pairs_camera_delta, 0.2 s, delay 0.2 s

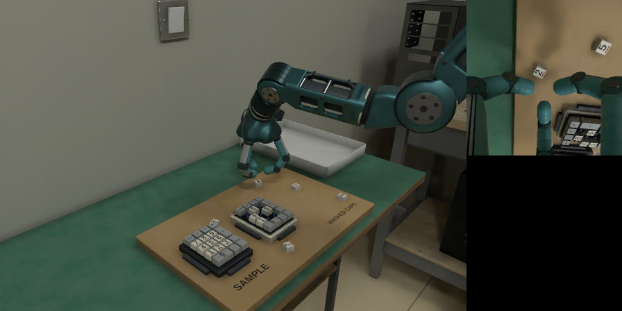R 58 43 930, 0 91 42, 42 38 -82, 27, tips 0 -22 136, 19 11 137, -18 11 137. Base. Camera 1350, 0 -91 -43

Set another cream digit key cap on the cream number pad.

position x=+2 y=+0 z=+12 rotation rx=+0.2 ry=-2.9 rz=-1.1 grip=-1 thumb thumb_x=+0 thumb_y=+0 thumb_z=+1 index index_x=+0 index_y=+0 index_z=+0 middle middle_x=+0 middle_y=+0 middle_z=+0 | base forward=+0 left=+0 turn_left=+0.0
